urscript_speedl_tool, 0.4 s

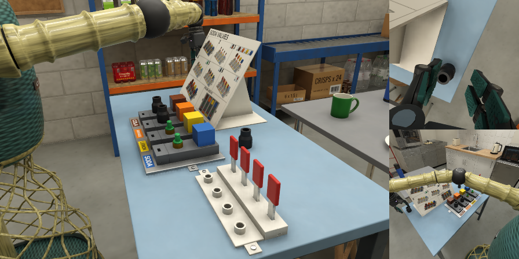R 13 311 1361, 8 99 -13, -37 15 92, 52. Base. Camera 405, -1 42 91, 100 4 0

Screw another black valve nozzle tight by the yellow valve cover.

speedl(in_tool([-0.020, -0.021, 0.020, 0.01, 0.01, -0.19]), a=5)
rq_move(136)
set_base([0.000, 0.000, 0.000])
